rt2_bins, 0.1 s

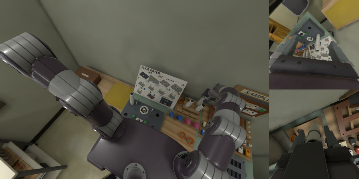R 648 -316 156, 26 -6 -96, -22 -98 0, 60. L 145 436 353, 25 -37 -90, 82 57 -1, 94. Base. Camera 4 32 969, 47 24 -85, 45 -89 0

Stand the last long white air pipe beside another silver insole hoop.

0 128 128 128 128 128 128 202 128 128 128 128 128 128 0 128 128 128
